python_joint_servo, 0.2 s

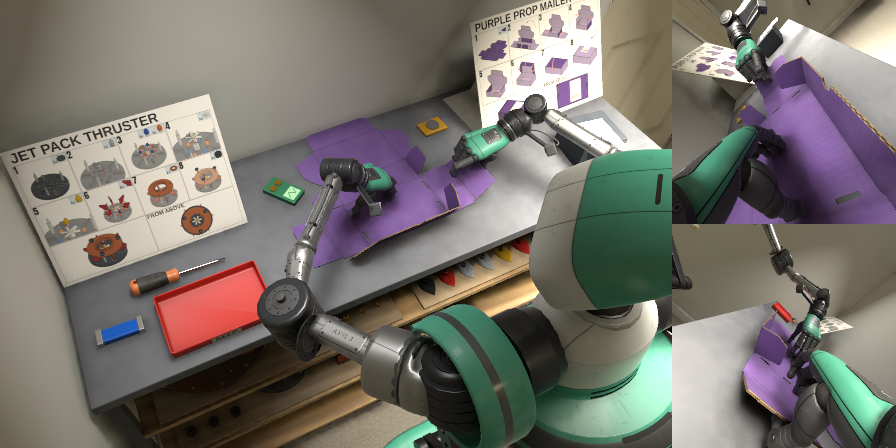R joints 60 48 -51 74 120 -74 -86, 547 -182 32, 10 36 -93, -6 93 36, 33, tips 15 14 109, 15 79 110, 6 44 74, -10 40 66, -22 39 60. L joints 75 34 -71 82 89 -58 -44, 571 51 17, 15 1 -99, -17 99 -1, 80, tips 15 0 125, 21 -95 126, 4 -94 125, -12 -94 122, -28 -96 107. Torso joints 239. Base. Camera -149 503 1035, 55 -27 -79, -43 -90 1
right.servo_j([1.046, 0.830, -0.890, 1.285, 2.100, -1.290, -1.494])
right.gripper.move(0.033)
right.move_thumb(0.015, 0.014, 0.109)
right.move_index(0.015, 0.079, 0.110)
right.move_middle(0.006, 0.044, 0.074)
right.move_ring(-0.010, 0.040, 0.066)
right.move_little(-0.022, 0.039, 0.060)
left.servo_j([1.302, 0.601, -1.243, 1.438, 1.550, -1.018, -0.761])
left.gripper.move(0.080)
left.move_thumb(0.015, 0.000, 0.125)
left.move_index(0.021, -0.095, 0.126)
left.move_middle(0.004, -0.094, 0.125)
left.move_ring(-0.012, -0.094, 0.122)
left.move_little(-0.028, -0.096, 0.107)
torso.move(0.239)
base.move(0.000, 0.000, 0.000)

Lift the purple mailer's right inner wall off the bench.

right.servo_j([1.069, 0.813, -0.856, 1.311, 2.134, -1.306, -1.437])
right.move_middle(0.006, 0.044, 0.075)
right.move_little(-0.021, 0.039, 0.060)
left.servo_j([1.290, 0.596, -1.248, 1.424, 1.551, -1.012, -0.775])
left.gripper.move(0.081)
left.move_thumb(0.017, 0.000, 0.124)
left.move_index(0.021, -0.096, 0.126)
left.move_ring(-0.012, -0.095, 0.122)
